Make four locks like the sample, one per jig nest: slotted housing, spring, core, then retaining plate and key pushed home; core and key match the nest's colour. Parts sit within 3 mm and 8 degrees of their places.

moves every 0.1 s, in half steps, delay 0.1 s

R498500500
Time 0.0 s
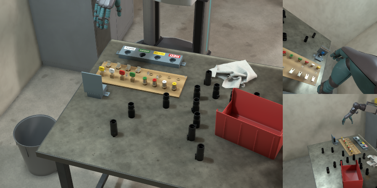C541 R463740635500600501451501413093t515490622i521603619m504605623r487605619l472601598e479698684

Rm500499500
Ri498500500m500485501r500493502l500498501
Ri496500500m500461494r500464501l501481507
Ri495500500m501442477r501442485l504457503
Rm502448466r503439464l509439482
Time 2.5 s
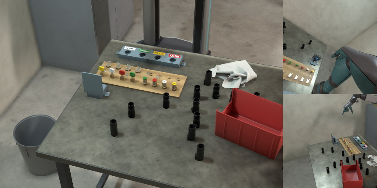C541 R463706635500600501451500413065t515490622i516603619m506536587r491532578l482532571e479664684

R496456500e500456500
R496456500e500456500
R498458500e500458500
R498466500e500466500
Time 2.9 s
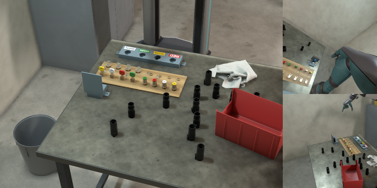C541 R463696635500600501451500413065t515490622i516603619m506536587r491532578l482532571e479655684

R498476500e498474502
hold
hold
hold
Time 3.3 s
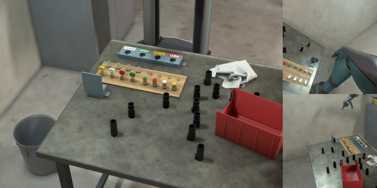C541 R463694635500600501451501413065t515490622i516603619m506536587r491532578l482532571e479652684

hold
hold
B501501500
B506505502
B513511506
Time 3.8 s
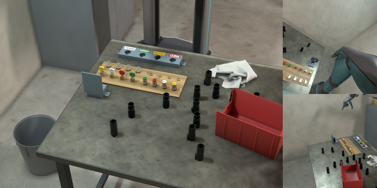C541 R463693635500600500452500413065t515490622i516603619m506536587r491532578l482532571e479652682

R498502494 B521518510
B529525513
B536531515
B542537518
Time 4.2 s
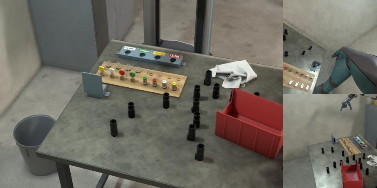C541 R471693620500600500454500411065t515490622i516603619m506536587r491532578l482532571e487652665

B546540520
B549543521
B551544522
B551544522
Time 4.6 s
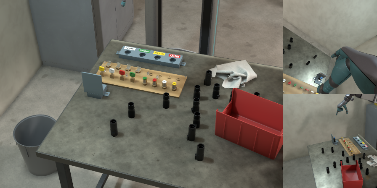C541 R489693591500600501460500408065t515490622i516603619m506536587r491532578l482532571e502652637

B550543521
B546541520
B542537518
B536531515
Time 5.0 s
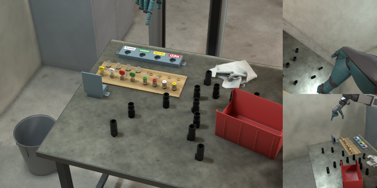C541 R509694562500600501466501406065t515490622i516603619m506536587r491532578l482532571e518652610

B530525513
B522519510
B514512506
hold
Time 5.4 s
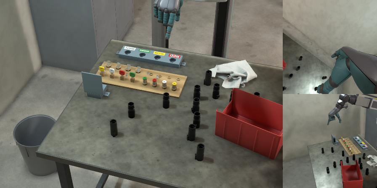C541 R520694547500600501469501405065t515490622i516603619m506536587r491532578l482532571e527652598

hold
hold
hold
hold
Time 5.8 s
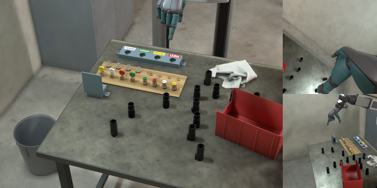C541 R521693547500600501469500405065t515490622i516603619m506536587r491532578l482532571e527652597

hold
hold
R503524490500498502500t500502500i500498501
R511550475502498506500t500506500i500495502
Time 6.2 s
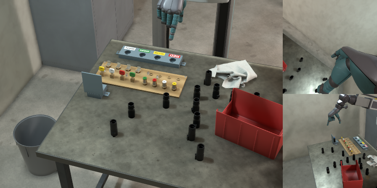C541 R521695546499600501470500405064t515490622i516603619m506536587r491532578l482532571e528653597

R516572465502496508500t500509500i500492502
R518582461503496510500t500511500i499491502
R520590459503496512500t500511500i499490502
R522590457501494510500t500511500i500494501
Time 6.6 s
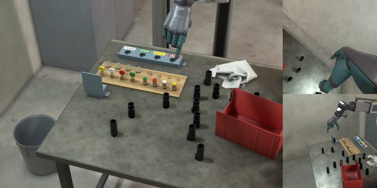C541 R525712538492600503472500404047t515502622i515593621m506536587r491532578l482532571e534668589

R522588459501494510500t500511500i500494501
R520588459503496510500t500509500i500493501
R520590459503496510500t500506500i500491501
R522590457501494510500t500504500i500490501
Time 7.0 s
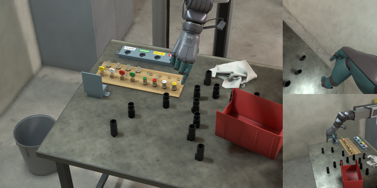C541 R530732529484599504476500403031t515513622i515584623m507536587r491532578l482532571e540684580

R522588459501494510500t500504500i500492500
R520590459501494512500t500504500i500496500
R520590459503494512500t500499500i500499500
R520590459503496510500t500499500i499500500
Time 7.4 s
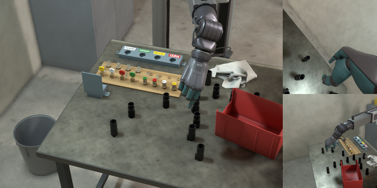C541 R535752520475597505480500402024t515518622i515576623m507536587r491532578l482532571e547701570

R522588459501496510500t500501500i500499500
R522588459501494510500t500501500i500497500
R522588459501494510500t500503500i500499500
R520586461503494510500
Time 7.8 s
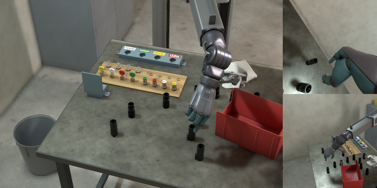C541 R540771511467594505484500401023t515518622i515575623m507536587r491532578l482532571e553719561

R516572467502496508500i500501500
R511552477500498506500
R505526488
hold
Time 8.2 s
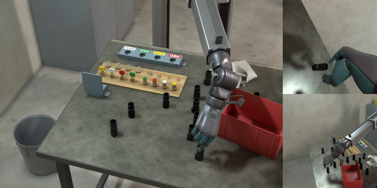C541 R542783506463593506485500401022t515519622i515576623m507536587r491532578l482532571e558730555

hold
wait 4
R496498500
hold
hold
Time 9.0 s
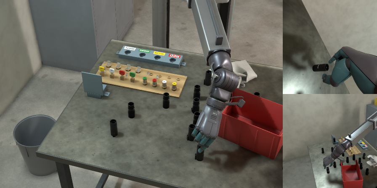C541 R542782506463593505486500401022t515519622i515576623m507536587r491532578l482532571e557730555

hold
R502492496
R504486492
hold
R500496498500498500500
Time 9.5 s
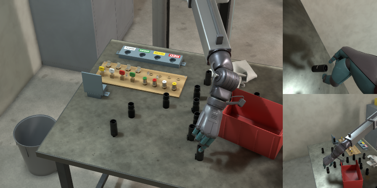C541 R543781505463593505486500401022t515519622i515576623m507536587r491532578l482532571e558728554

R498498500
hold
R498502500t500502500i500495500
R498514500t500505500i500492500
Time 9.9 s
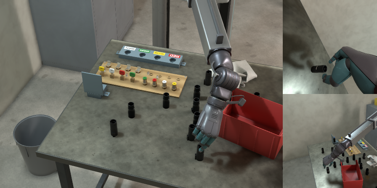C541 R543780505463593505486500401022t515519622i515576623m507536587r491532578l482532571e558728555

R498526500i500492500
R498530500t500505499i501492499
R498528500t500505499i501494499
R498516500t500504500
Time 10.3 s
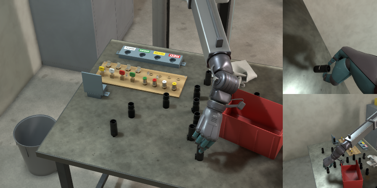C541 R543786505463593505486500401011t515525622i516565623m507536587r491532578l482532571e558733554

Rt500500501i499505500
Rt500504499i500499500m500500499r500499498l501500499
Rt501510497i501491499m500498496r500499496l501499497
Rt501516495i502484497m500498496r500499496l502499496
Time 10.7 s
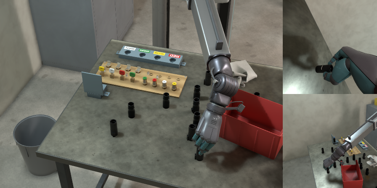C541 R543787505463593505486500401009t515527622i516566622m507536586r491531578l482532570e558734554

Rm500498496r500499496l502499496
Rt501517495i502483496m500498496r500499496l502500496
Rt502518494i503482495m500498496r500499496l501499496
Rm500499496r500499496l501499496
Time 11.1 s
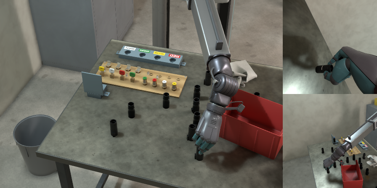C541 R543787505463593505486500401005t515528622i516563622m507534581r492530573l483531564e558734554

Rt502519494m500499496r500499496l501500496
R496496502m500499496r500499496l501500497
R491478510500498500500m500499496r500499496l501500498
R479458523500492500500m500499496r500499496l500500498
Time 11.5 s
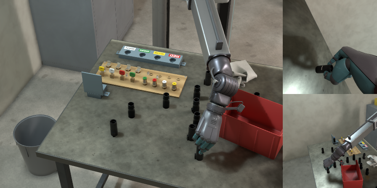C541 R542787505463593505487500401004t515529622i516564622m507532576r492529569l484530560e557732555

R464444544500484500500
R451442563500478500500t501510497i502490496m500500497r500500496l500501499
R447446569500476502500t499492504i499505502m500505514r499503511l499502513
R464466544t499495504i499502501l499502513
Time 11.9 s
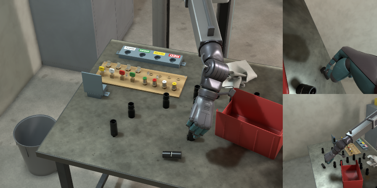C541 R534775516462592500499500400000t516541619i518552620m507532572r492528566l483530558e546722570

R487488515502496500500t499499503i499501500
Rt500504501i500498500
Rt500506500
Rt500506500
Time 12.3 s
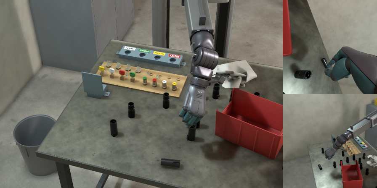C541 R532772519462592499504500400000t515539623i517553620m507537587r491531578l482532570e544720572

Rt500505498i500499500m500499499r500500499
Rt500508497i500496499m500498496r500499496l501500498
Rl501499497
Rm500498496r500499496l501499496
